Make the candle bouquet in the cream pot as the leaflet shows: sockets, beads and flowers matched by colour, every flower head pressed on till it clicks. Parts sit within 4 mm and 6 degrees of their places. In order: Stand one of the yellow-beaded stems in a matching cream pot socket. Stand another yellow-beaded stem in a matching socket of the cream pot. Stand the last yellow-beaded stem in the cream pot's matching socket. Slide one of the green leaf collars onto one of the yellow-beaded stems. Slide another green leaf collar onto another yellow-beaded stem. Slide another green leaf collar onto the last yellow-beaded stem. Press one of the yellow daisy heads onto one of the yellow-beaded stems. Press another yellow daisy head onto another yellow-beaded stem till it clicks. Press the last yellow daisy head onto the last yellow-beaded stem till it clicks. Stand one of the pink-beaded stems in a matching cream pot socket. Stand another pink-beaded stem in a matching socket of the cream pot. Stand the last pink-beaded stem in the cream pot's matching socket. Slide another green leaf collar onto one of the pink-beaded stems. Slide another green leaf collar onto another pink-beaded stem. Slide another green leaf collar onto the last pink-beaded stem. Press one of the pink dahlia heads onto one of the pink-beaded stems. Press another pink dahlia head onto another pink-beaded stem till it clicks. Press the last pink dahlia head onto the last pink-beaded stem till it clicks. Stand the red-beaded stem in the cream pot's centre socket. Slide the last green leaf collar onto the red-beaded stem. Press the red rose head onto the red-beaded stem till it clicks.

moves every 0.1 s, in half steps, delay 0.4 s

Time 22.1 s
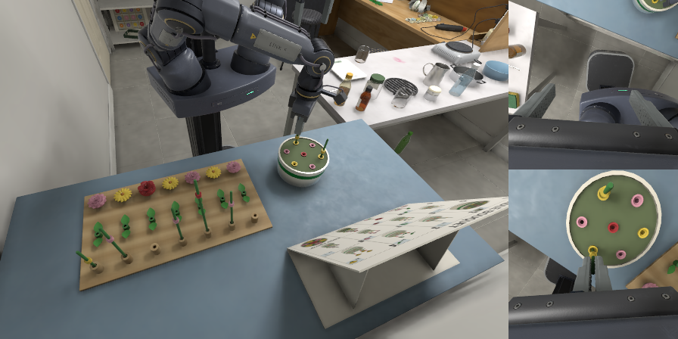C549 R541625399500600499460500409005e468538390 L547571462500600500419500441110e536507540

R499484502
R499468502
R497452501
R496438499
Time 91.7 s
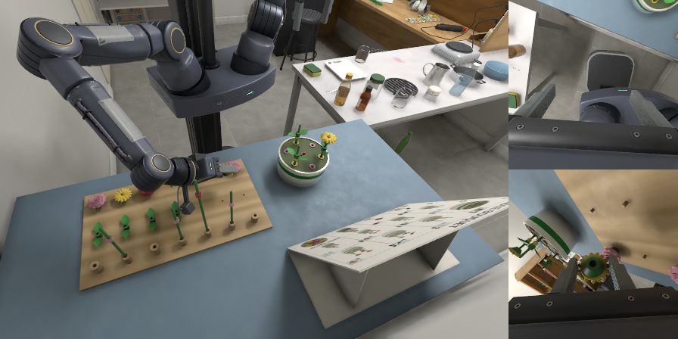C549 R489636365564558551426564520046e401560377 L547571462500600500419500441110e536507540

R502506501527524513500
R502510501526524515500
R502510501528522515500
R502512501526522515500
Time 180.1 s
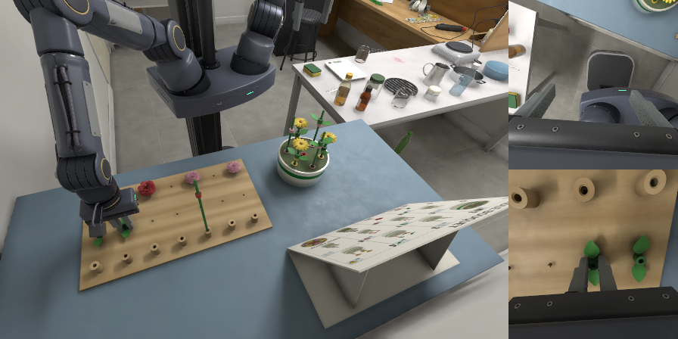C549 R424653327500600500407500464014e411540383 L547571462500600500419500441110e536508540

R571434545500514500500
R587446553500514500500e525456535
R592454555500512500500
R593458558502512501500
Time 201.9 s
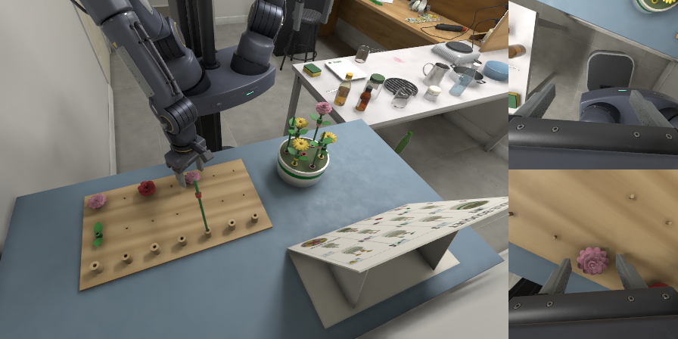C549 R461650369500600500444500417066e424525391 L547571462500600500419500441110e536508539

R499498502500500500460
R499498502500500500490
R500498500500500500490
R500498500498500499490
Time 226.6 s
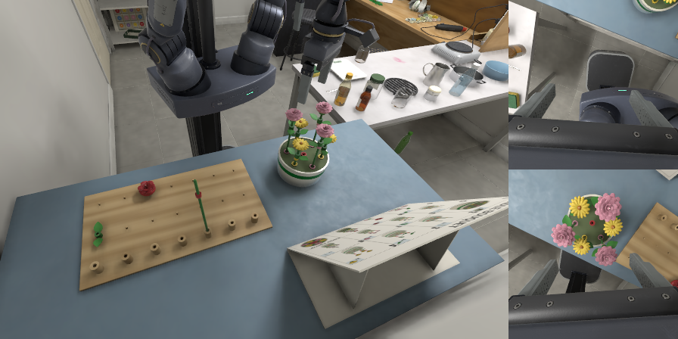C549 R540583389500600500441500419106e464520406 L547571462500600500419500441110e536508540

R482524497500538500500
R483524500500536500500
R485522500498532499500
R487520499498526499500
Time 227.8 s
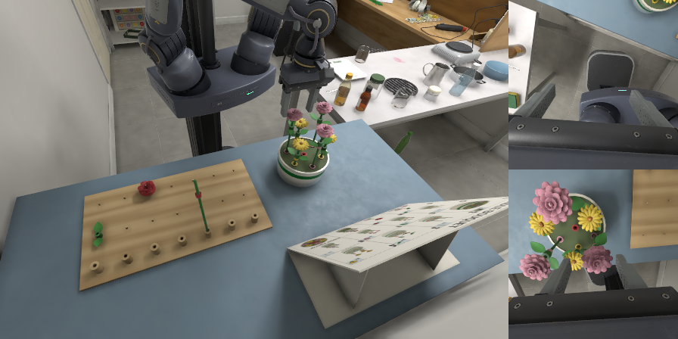C549 R534599388500600500407500464066e460519406 L547571462500600500419500441110e536508540

R506498502
R504498501
R501498503
hold
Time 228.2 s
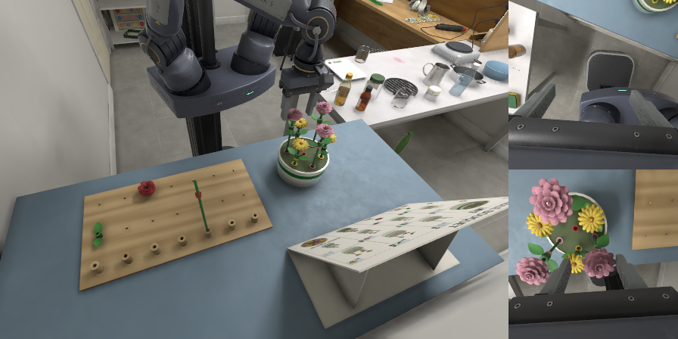C549 R534602389500600500407500464066e461519405 L547571462500600500419500441110e536508540

hold
hold
R494500500
R490496498
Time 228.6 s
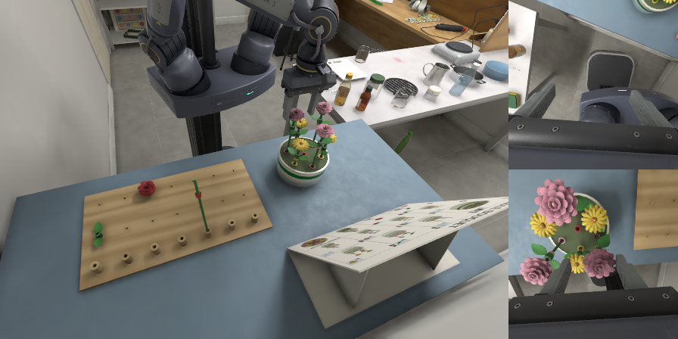C549 R536602389500600500407500464066e462520405 L547571462500600500419500441110e536508540

R490484498
R494472500500502500500
R499468502500510500500
R501468503500522500500
R503472503500530500500
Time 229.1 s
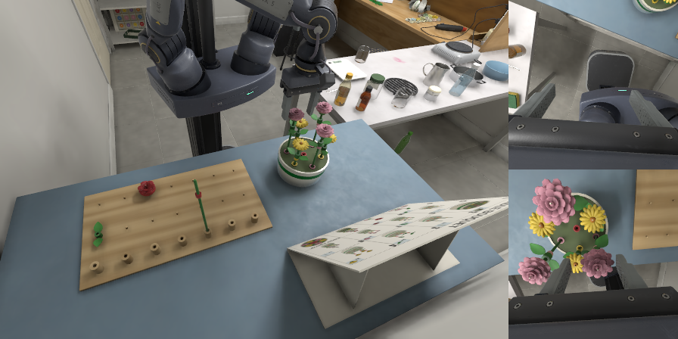C549 R534601389500600500407500464066e462519406 L547571462500600500419500441110e536508540

R507480503500536500500
R513488505500538500500
R518492509500538500500
R520498510498538499500
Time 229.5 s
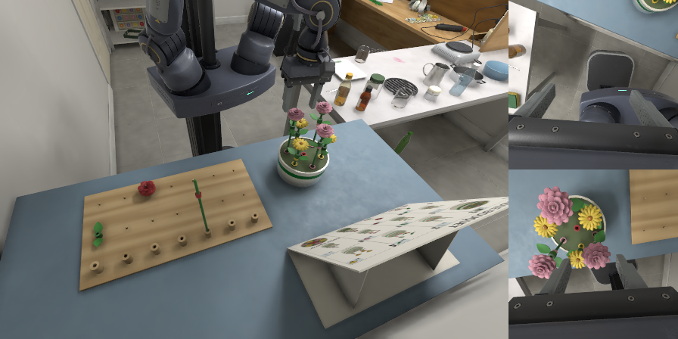C549 R535595389500600500403500475066e461518407 L547571462500600500419500441110e536508540

R523502511498538499500e522510504
R526504510500538500500e525512503
R526504510500538500500
R525504512500536500500
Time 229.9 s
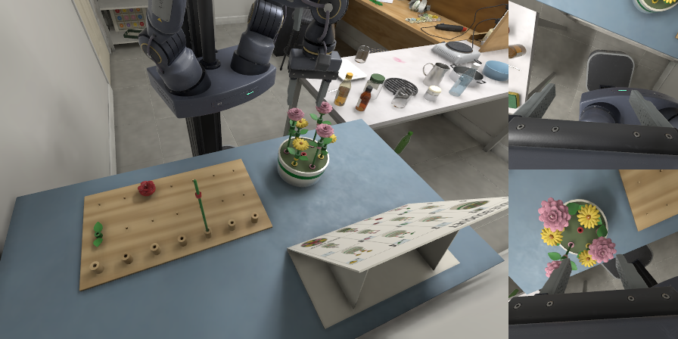C549 R538592390500600500400500502066e464517410 L547571462500600500419500441110e536508540

R525504512501536498500
R524504509501538498500
R526504510500538500500
R525504512498538499500
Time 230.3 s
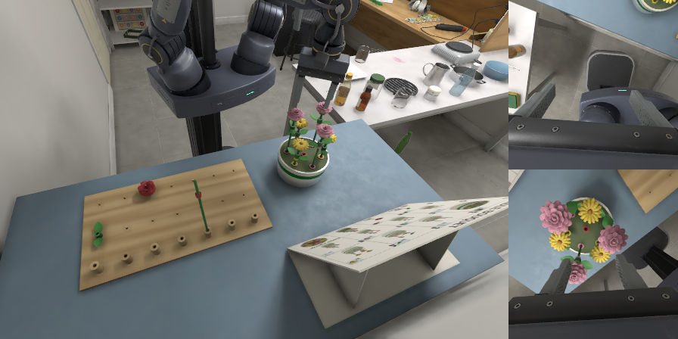C549 R544593392499600500405500530066e469519411 L547571462500600500419500441110e536508540

R525504512498536499500
R524502509500534500500
R520506508500528500500
R509514506500518500500
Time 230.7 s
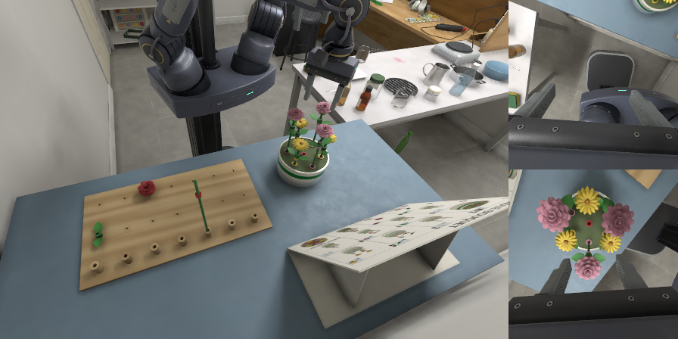C549 R550595394499600500417499556066e475521414 L547571462500600500419500441110e536508540

R501522503
R497526501
R498524499
R498514499
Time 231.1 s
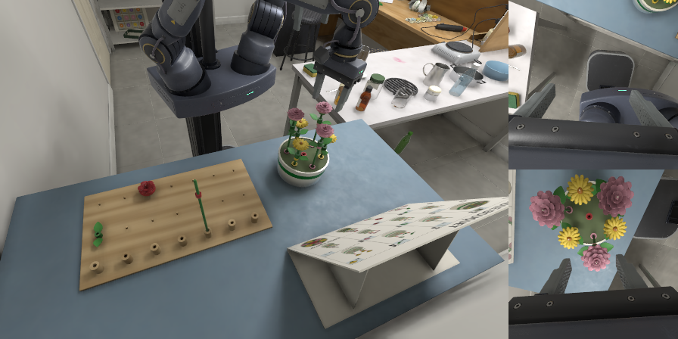C549 R555596396499600500432500573066e480524416 L547571462500600500419500441110e536508540

R500504496
R502498494
R502498494
R501500496
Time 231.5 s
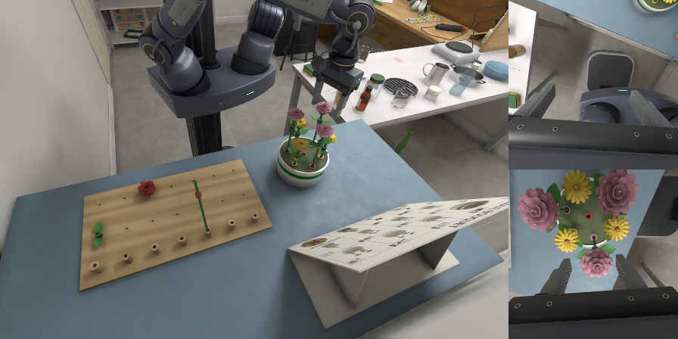C549 R555601396499600500433499574066e482525416 L547571462500600500419500441110e536508540

R501498496
R499498497
hold
hold
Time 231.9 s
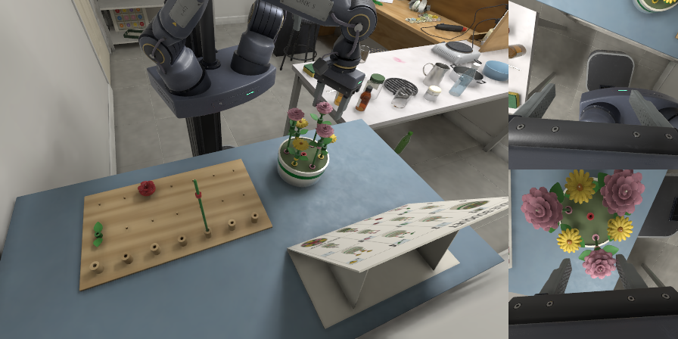C549 R556602395499600500433499574066e483526416 L547571462500600500419500441110e536508540

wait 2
R494498504
R493496508
R493486506
R495472502
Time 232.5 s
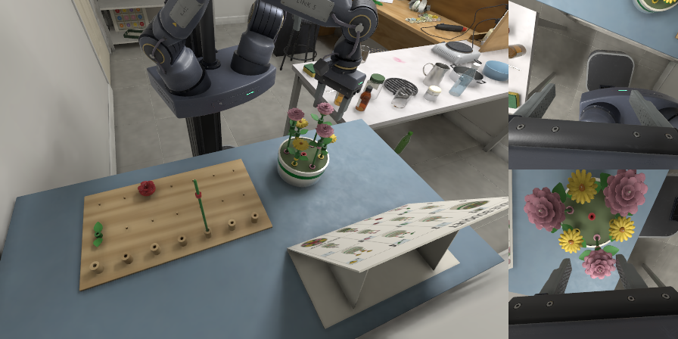C549 R557602395499600500433500574066e483527415 L547571462500600500419500441110e536508540

R496454500
R493442495500500500540
R482438485
R473442476
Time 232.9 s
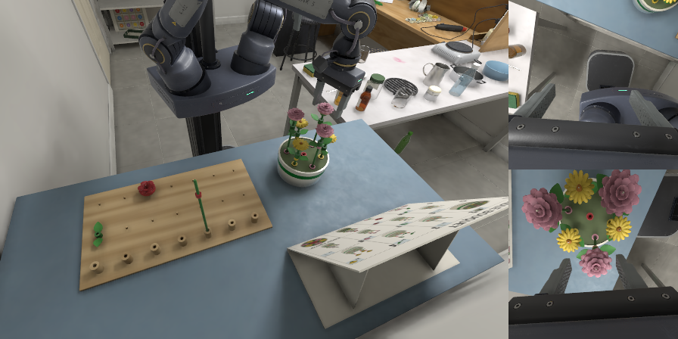C549 R556600395499600500433500574066e482526416 L547571462500600500419500441110e536508540

R473454476
R481470484
R490484492
hold
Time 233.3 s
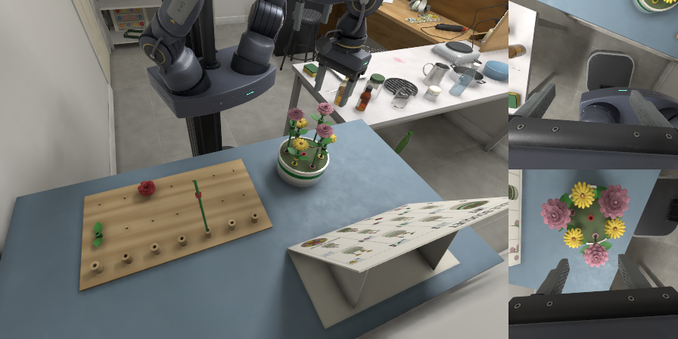C549 R554588393500600500433500574079e480523417 L547571462500600500419500441110e536508540

hold
hold
R486500492501494498460
R472502478501488498460
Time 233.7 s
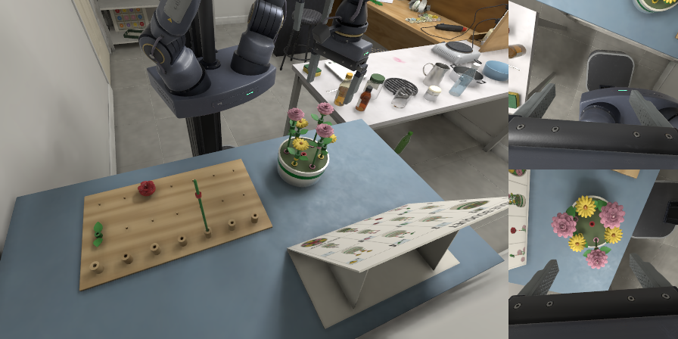C549 R551583390499600500433500574106e477521416 L547571462500600500419500441110e536508540

R450504459500480500460
R434506444500470500500e449490467
R421506433500464500500
R416506429500462500460
R417506431500462500460
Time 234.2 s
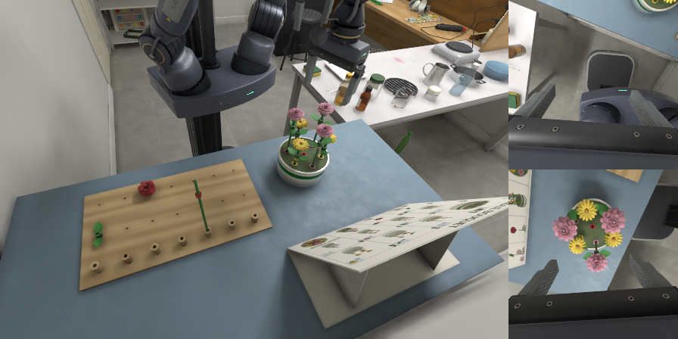C549 R548583388500600500430500571106e474521415 L547571462500600500419500441110e536508540

R416506429500462500461
R416508429500462500500
R418508429500462500500
R414508428500462500500
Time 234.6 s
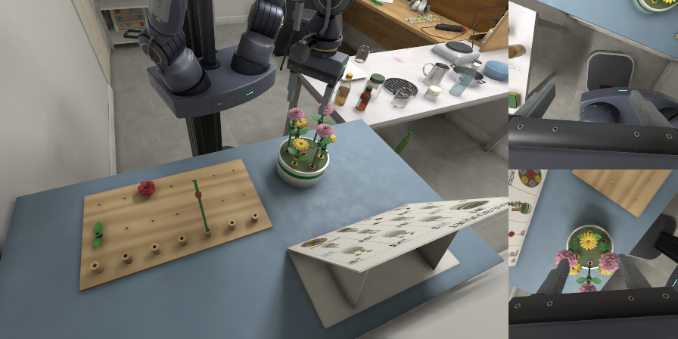C549 R533585374500600500414500552065e463518408 L547571462500600500419500441110e536508540

R416506429500462500500
R416506429497462501500
R419506432497462501500
R419506432500462500500
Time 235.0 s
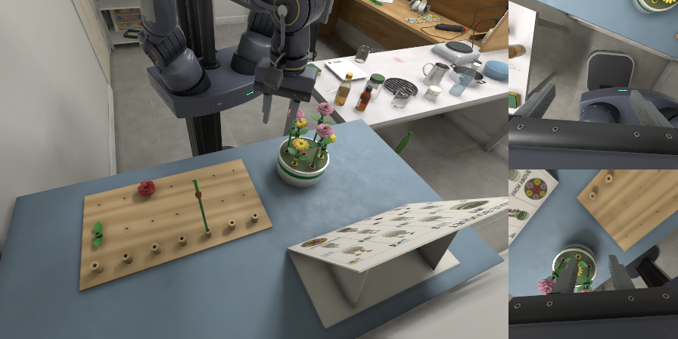C549 R516587359500600500403500526037e452518403 L547571462500600500419500441110e536508540

R420506430500462500500
R423508433500464500500
R429506440500468500500e475526471
R445504455499476502500e480522475
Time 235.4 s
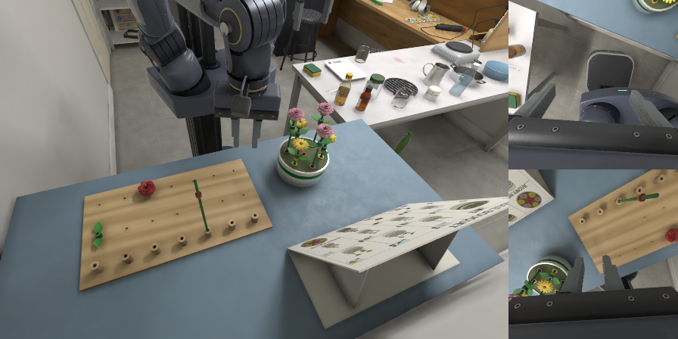C549 R498588343500600500400500497026e443519398 L547571462500600500419500441110e536508540

R466502472499484502500e489516485
R484500487e496508494
R494500498498498499500e501502498
hold
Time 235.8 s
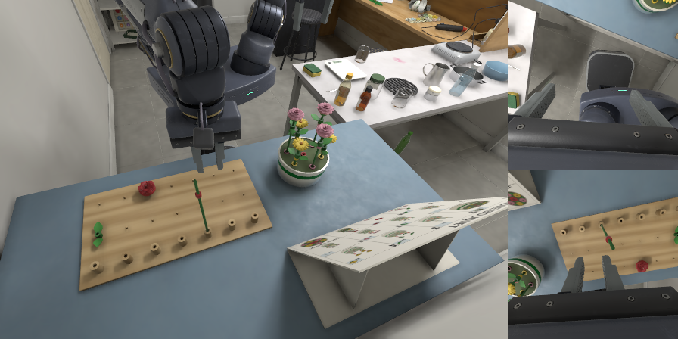C549 R482590328501600500404501471026e437524392 L547571462500600500419500441110e536508540

R500498504500500500500
hold
R499500502
R498510506
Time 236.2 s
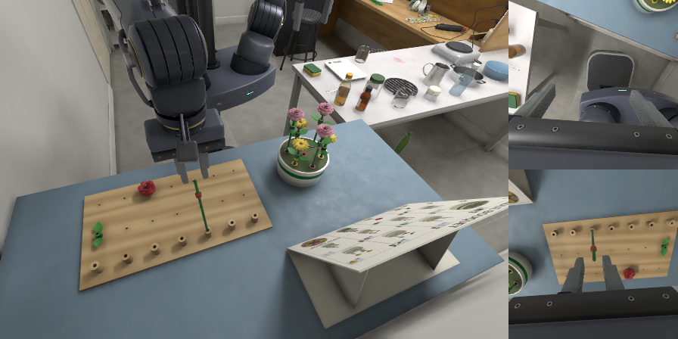C549 R477591324500600500407500464026e436526390 L547571462500600500419500441110e536508540

R497524507
R499540508
R500550506
R500544504
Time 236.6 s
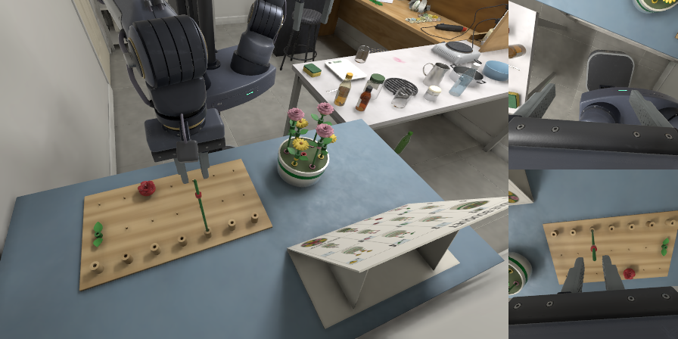C549 R477591324500600500407500464026e436526390 L547571462500600500419500441110e536508540

R499530502500500500474
R499514502
R499506502
hold
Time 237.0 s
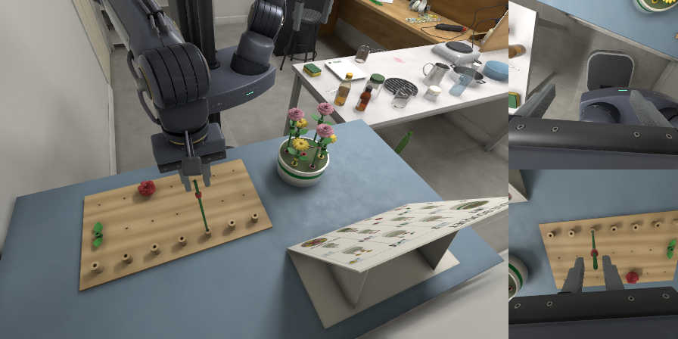C549 R477600325500600500407500464026e435527390 L547571462500600500419500441110e536508540

hold
hold
hold
hold
